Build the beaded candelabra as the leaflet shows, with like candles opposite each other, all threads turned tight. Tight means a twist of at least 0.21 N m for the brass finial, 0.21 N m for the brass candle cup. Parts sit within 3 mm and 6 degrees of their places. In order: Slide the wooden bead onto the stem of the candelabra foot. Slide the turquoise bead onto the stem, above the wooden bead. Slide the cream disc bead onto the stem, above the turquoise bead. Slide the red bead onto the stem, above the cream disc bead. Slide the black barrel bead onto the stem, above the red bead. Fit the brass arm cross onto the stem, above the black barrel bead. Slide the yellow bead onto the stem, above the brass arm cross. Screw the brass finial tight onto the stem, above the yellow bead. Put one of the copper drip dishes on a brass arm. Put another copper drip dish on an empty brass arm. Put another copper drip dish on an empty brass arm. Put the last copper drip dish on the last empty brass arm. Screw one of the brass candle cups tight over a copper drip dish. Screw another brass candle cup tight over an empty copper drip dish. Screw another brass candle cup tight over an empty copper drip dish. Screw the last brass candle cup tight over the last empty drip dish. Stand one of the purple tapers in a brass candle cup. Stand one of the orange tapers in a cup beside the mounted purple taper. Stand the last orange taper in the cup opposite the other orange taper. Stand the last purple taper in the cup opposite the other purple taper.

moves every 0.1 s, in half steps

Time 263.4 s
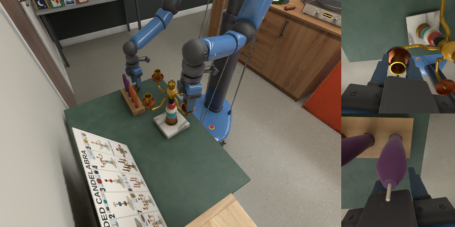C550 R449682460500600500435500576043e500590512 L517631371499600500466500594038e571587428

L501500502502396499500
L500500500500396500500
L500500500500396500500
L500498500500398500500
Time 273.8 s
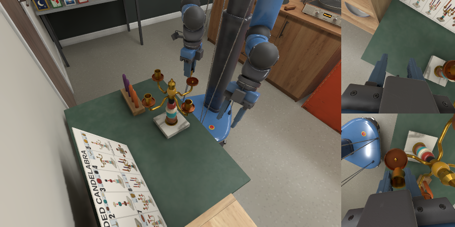C550 R521625412501600500449500414029e524584490 L547623344467587463424499565043e593595438

R517504489501466502500
R514504492498466501500
R511504494500466500500
R506506498500468500500
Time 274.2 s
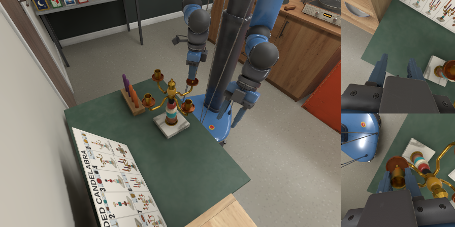C550 R524626410500600501474501404029e525583488 L547623344467587463424499565043e593595438

R502510499500478500500
R501514502500490500500
R501510502
hold
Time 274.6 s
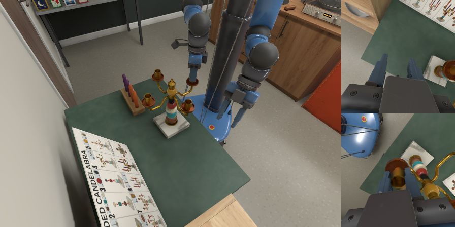C550 R525628410500600501484501401029e525583488 L547623344467587463424499565043e593595438

hold
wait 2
R501500504
R501502504
R501506504
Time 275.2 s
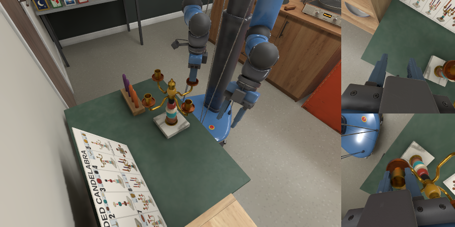C550 R525629410500600500484500401029e525584489 L547623344467587463424499565043e593595438

R501508502
R500508500
R500506500
hold
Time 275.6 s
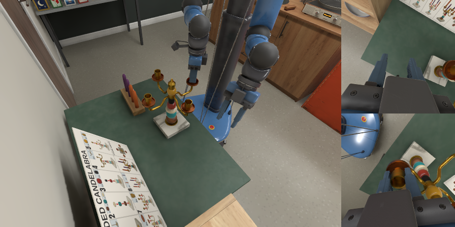C550 R525631411500600500484500401029e525584489 L547623344467587463424499565043e593595438

hold
R500502500500526500500
R500502500500556500500
R500500500500580500500
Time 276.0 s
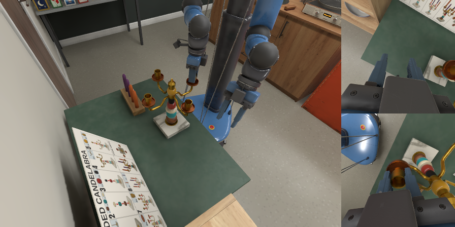C550 R525631411500600500457500410029e525584489 L547623344467587463424499565043e593595438

R500500500500594500500
R500500500500600500500
R500500500500600500500
R500500500500600500500
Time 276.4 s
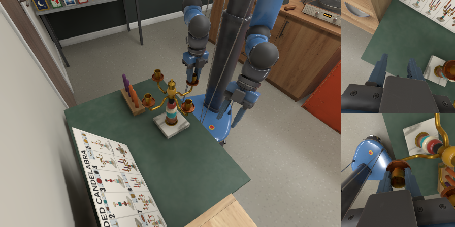C550 R525631411500600500407500463029e525584489 L547623344467587463424499565043e593595438

R500500500500600500500
R500500500501602502500
R500500500501602502500
R500500500500600500500
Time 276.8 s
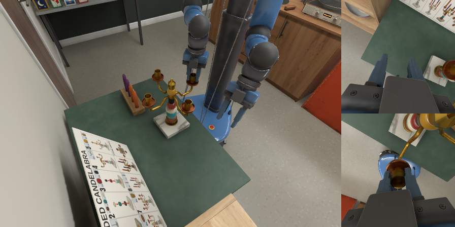C550 R525631411500600500408500539029e525584489 L547623344467587463424499565043e593595438

R500500500500600500500
R500500500501600502500
R500500500501600502500
R500500500500602500500
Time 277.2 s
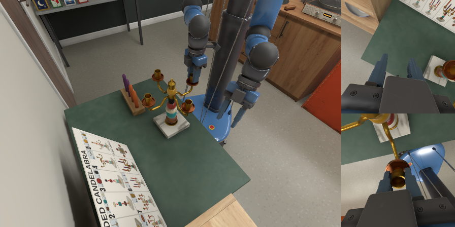C550 R525631411500600500460500592029e525584489 L547623344467587463424499565043e593595438

R500500500500602500500
R500500500501600502500
R500500500500600500500
R500500500500602500500
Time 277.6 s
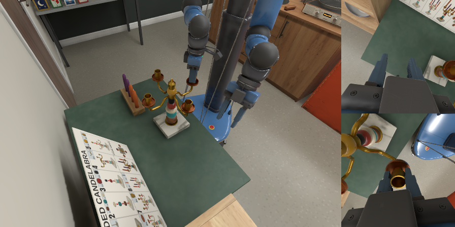C550 R525631411500600500535500594029e525584490 L547623344467587463424499565043e593595438

R500500500501602502500
R500500500500600500500
R500500500500598500500
R500500500500590500500
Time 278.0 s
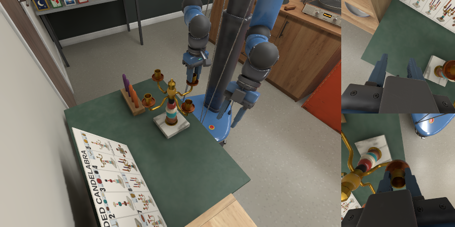C550 R525631411500600500590500545029e525584490 L547623344467587463424499565043e593595438

R500500500500574500500
R500500500500544500500
hold
hold
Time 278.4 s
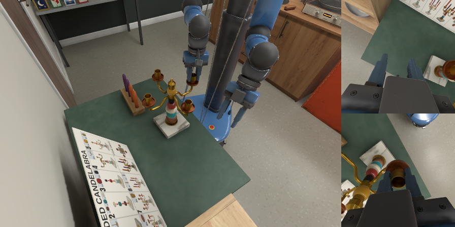C550 R525631411500600500598500519029e525584490 L547623344467587463424499565043e593595438

hold
R500500500500480500510
R500500500500456500500
R500500500500430500500
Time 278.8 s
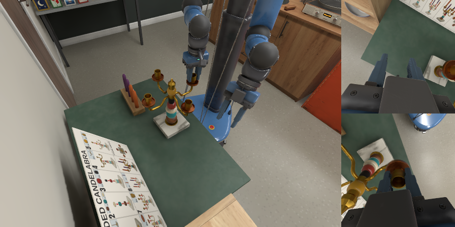C550 R525631411500600500591500541029e525584490 L547623344467587463424499565043e593595438

R500500500500408500500
R500500500500398500500
R500500500500398500500
R500500500500398500500
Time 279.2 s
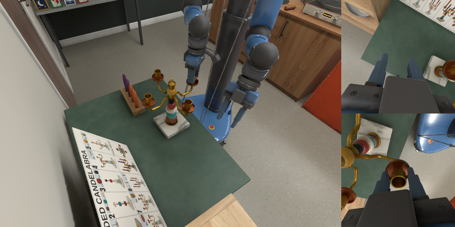C550 R525631410500600500538500592039e525584490 L547623344467587463424499565043e593595438

R498500501500396500500
R498500501500396500500
R501500502500396500500
R501500502500396500500
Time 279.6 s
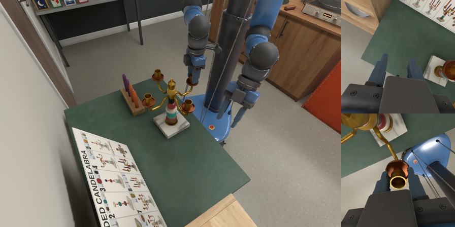C550 R525631411500600500461500592039e525584490 L547623344467587463424499565043e593595438

R500498500500398500500
R500498500500398500500
R500500500501396502500
R500500500501396502500
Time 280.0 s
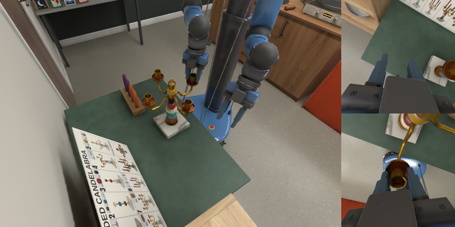C550 R525631411500600500407500537039e525584490 L547623344467587463424499565043e593595438

R500498500500398500500
R500498500500398500500
R501500502500396500500
R501500502502396499500
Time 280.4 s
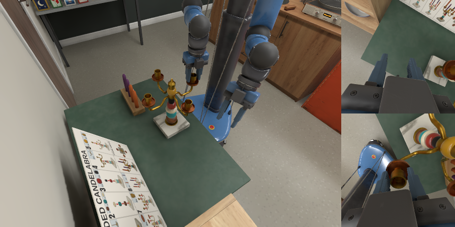C550 R525631411500600500408500460039e525584490 L547623344467587463424499565043e593595438

R500500500500396500500
R500500500500398500500
R500500500500398500500
R500498500500396500500
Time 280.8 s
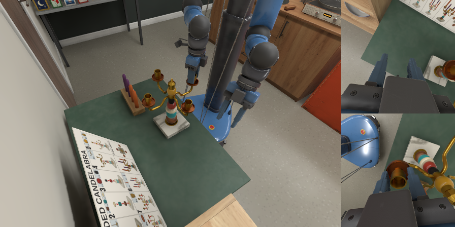C550 R525631411500600500463500407039e525584489 L547623344467587463424499565043e593595438

R500498500500396500500
R500500500500396500500
R500500500500396500500
R500500500500398500500
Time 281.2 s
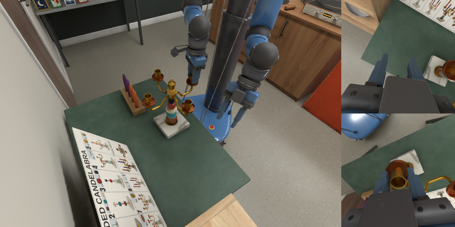C550 R525631410500600500540500408039e525584489 L547623344467587463424499565043e593595438

R501500502500398500500
R501500502500396500500
R498498501500400500480
R500498500500418500500
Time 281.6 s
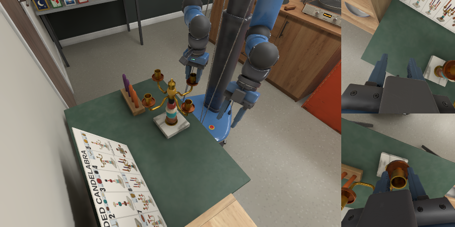C550 R525631411500600500592500460039e525584489 L547623344467587463424499565043e593595438

R500500500500442500500
R500500500500486500500
R500500500500530500500
R500500500500568500500
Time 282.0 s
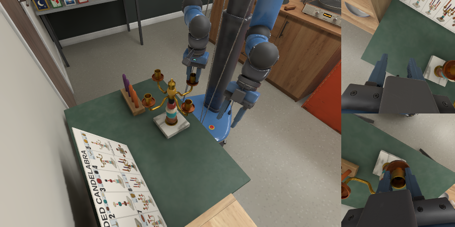C550 R525631411500600500592500460030e525584489 L547623344467587463424499565043e593595438

R500500500500592500500
R500500500500602500500
R500500500500604500500
R500500500500604500500
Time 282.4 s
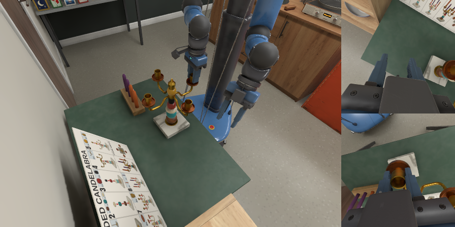C550 R525631411500600501538500407030e525584489 L547623344467587463424499565043e593595438

R500500500500602500500
R500500500500602500500
R500500500500604500500
R500500500500604500500
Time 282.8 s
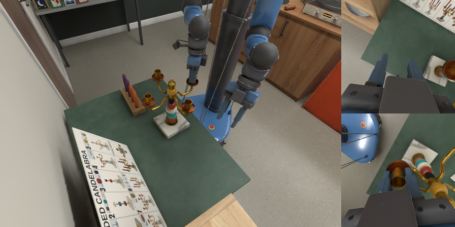C550 R525631411500600500461500408030e525584489 L547623344467587463424499565043e593595438

R500500500500604500500
R498500501501604502500
R498500501501604502500
R500500500500604500500
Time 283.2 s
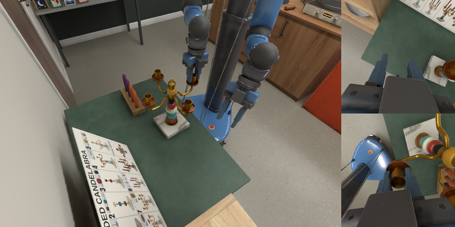C550 R525631411500600500407500463030e525584489 L547623344467587463424499565043e593595438

R500500500500604500500
R500500500501602502500 L500500500
R500500500500602500500
R500500500500604500500
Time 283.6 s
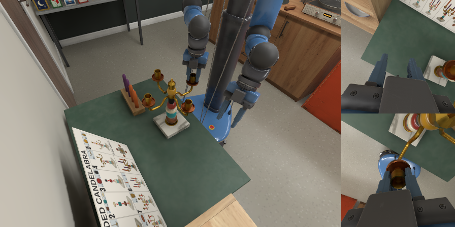C550 R525631411500600500408500539030e525584490 L547623344467587463424499565043e593595438

R500500500501604502500
R498500501500604500500
R498500501500604500500
R500500500501604502500
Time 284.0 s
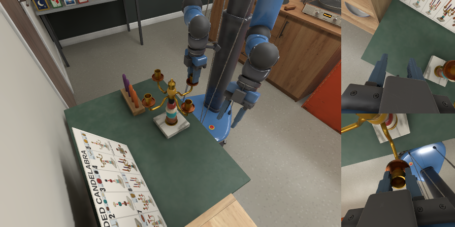C550 R525631411500600500463500593030e525584490 L548623344467587463424499565043e593595438

R500500500500604500500
R500500500500602500500
R500500500501602502500
R500500500500604500500
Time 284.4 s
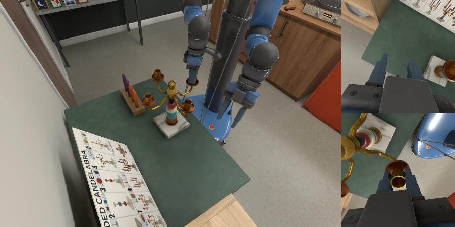C550 R525631411500600500540500592030e525584490 L547623344467587463424499565043e593595438

R500500500500604500500
R500500500501604502500
R500500500500600500500
R500500500500582500500
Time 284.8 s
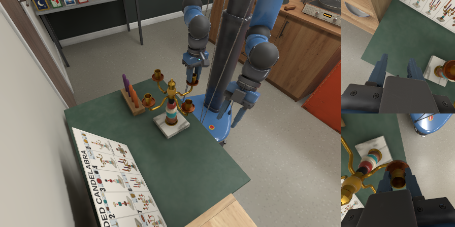C550 R525631411500600500592500540030e525584490 L547623344467587463424499565043e593595438

R500500500500560500500
R500500500500534500500
hold
hold
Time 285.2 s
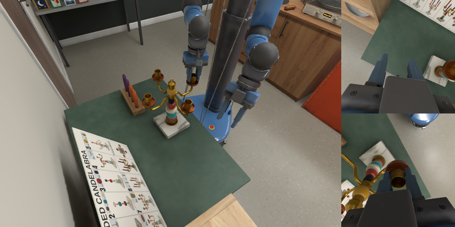C550 R525631411500600500598500519030e525584490 L547623344467587463424499565043e593595438

R500500500500482500510
R500500500500458500509
R500500500500430500500
R500500500500408500500
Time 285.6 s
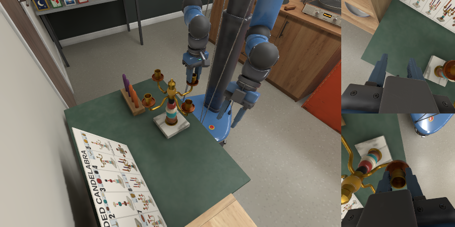C550 R525631411500600500583500556038e525584490 L547623344467587463424499565043e593595438

R500500500500398500500
R500500500500396500500
R500498500500396500500
R500498500500398500500
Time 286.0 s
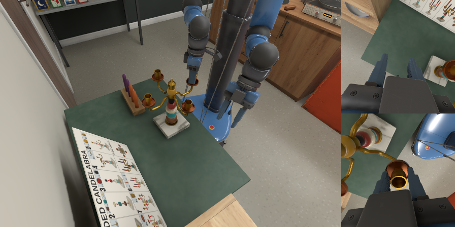C550 R525631410500600500519500598039e525584490 L547623344467587463424499565043e593595438

R498500501500398500500
R500500503500396500500
R501500502500396500500
R500500500500396500500
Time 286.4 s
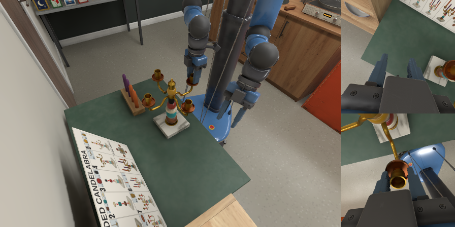C550 R525631411500600500444500583039e525584490 L547623344467587463424499565043e593595438

R500498500500396500500
R500498500500398500500
R500500500500398500500
R500500500500396500500
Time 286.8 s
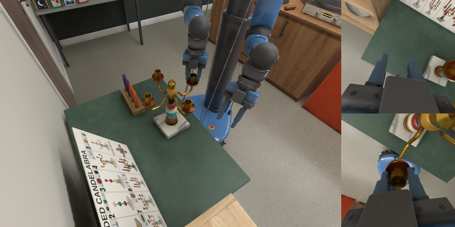C550 R525631411500600500402500519039e525584490 L547623344467587463424499565043e593595438

R500500500500396500500
R500500500500396500500
R500498500500398500500
R500498500500398500500
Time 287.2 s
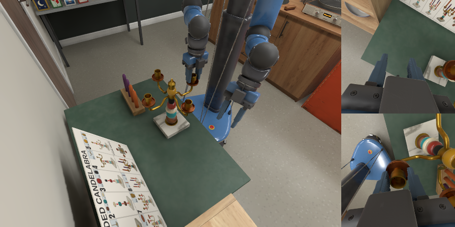C550 R525631410500600500417500444039e525584490 L547623344467587463424499565043e593595438

R501500502500396500500
R501500502500396500500
R500500500500398500500
R500500500500396500500
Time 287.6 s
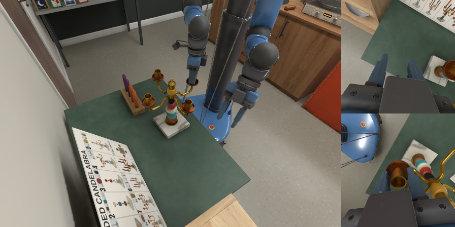C550 R525631411500600500482500402039e525584489 L547623344467587463424499565043e593595438

R500500500500396500500
R500498500500398500500
R500498500500398500500
R501500502500396500500
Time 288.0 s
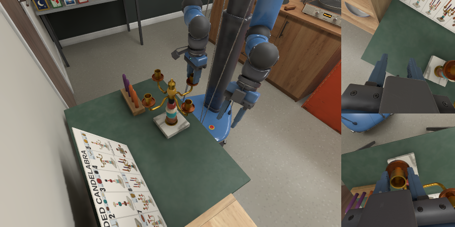C550 R525631410500600501557501418039e525584489 L547623344467587463424499565043e593595438

R501500502500396500500
R498500501499400498480
R498500501499418498500
R500500500500442500500
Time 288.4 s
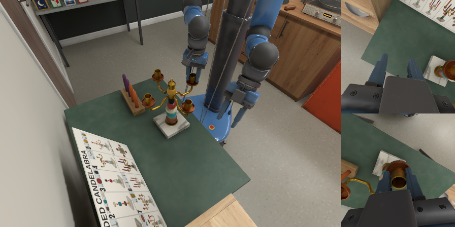C550 R525631411500600500596500471029e525584490 L547623344467587463424499565043e593595438

R500498500500486500500
R500498500500530500500
R500498500500568500500
R500498500498592501500
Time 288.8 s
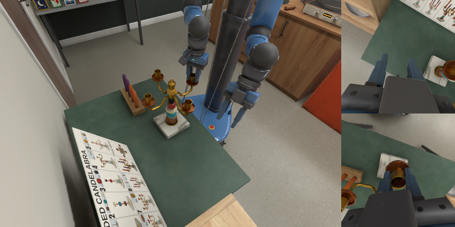C550 R525631411500600500583500444029e525584490 L547623344467587463424499565043e593595438

R500498500500602500500
R500498500500604500500
R500498500501604502500
R500498500500602500500
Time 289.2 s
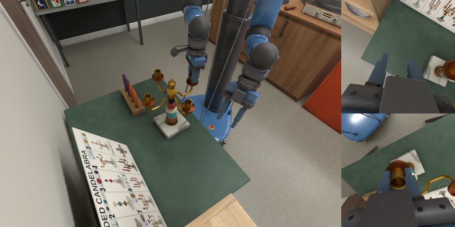C550 R525631411500600500518500402029e525584490 L547623344467587463424499565043e593595438

R500498500500602500500
R500498500501604502500
R500498500501604502500
R500498500500604500500
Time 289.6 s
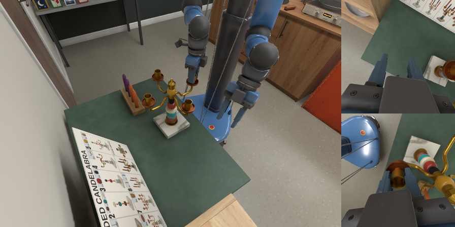C550 R525631411500600500443500417029e525584490 L547623344467587463424499565043e593595438

R500498500500604500500
R500498500500602500500
R500498500500602500500
R500498500500604500500
